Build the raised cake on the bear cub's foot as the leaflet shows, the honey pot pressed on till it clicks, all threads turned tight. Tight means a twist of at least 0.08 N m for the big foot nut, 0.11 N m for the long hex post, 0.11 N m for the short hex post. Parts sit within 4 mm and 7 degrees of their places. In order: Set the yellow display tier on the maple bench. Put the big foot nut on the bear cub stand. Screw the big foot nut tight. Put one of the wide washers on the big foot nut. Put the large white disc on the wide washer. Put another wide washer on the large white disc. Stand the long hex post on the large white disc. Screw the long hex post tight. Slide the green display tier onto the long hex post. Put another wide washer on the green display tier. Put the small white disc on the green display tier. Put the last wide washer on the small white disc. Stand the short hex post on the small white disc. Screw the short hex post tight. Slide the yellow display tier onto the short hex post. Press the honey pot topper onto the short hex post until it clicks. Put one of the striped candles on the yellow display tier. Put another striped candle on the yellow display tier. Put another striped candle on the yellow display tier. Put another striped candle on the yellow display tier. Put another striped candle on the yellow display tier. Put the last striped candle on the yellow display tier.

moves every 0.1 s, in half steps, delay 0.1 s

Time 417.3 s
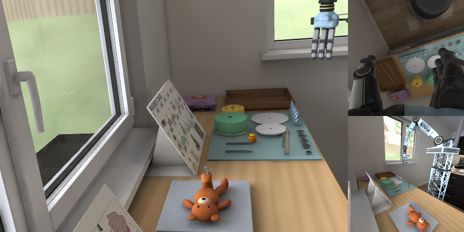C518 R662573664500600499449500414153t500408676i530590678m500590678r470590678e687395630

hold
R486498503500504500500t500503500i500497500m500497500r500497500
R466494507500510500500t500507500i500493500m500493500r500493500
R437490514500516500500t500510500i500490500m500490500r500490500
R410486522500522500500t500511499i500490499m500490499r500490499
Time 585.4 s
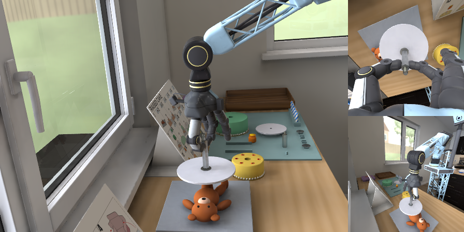C518 R512606503503600504566495575012t500479658i530595676m500514660r470594676e616492494

R500498500500578500500
R500500500500556500500
R500500500500532500500
hold
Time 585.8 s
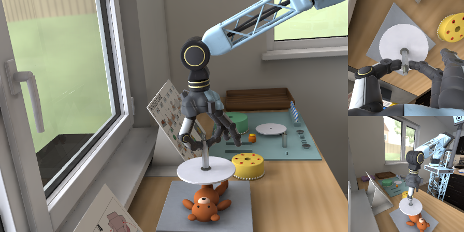C518 R512606502504600502592495540012t500479658i530595676m500514660r470594676e616495491

hold
R500500500500496500500t500506497m500490495
R500500500500494500500t500502499m500496498
R500500500499492498500t500499500m500499500
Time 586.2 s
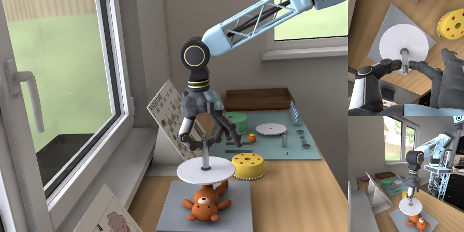C518 R512606502504600502592495540012t500479658i530595676m500514660r470594676e617495491

R501500502499486498500m500501500
R501500502500472500500t500499500
R500500500501454502500t500499500m500501500
R501500502502432499500t500497500m500502500
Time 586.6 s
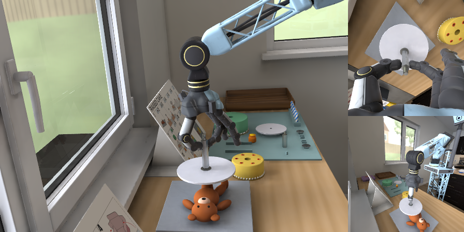C518 R512606502504600503582495557016t500478658i530595676m500517661r470594676e616494492

R499500503502414499500t500493500i500507497m500507499r500507497
R499500503500406500500t500492501i500517491m500509499r500518490
R499498503500404500500t500496500i500521487r500520489e503480518
R498498501500404500500t500501500i500518487m500503500r500518488
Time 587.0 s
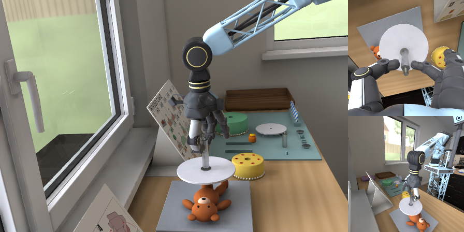C518 R512606503502600505530494595030t500471658i530609669m500524660r470609669e616490496

R498500501500406500500i500514489m500499500r500514490
R498500501500406500500i500509492r500509492
R500496500499406503500i500506495r500506495
R499498498499406503500t500501500r500503497
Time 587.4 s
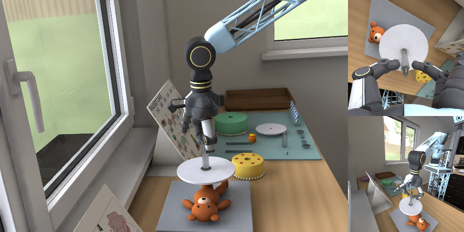C518 R511606503498600505463495593027t500474658i530623658m500524660r470622659e616486502

R499498498500406500500
R500500500502404499500r500501499
R500500500500404500500
R500498500500406500500
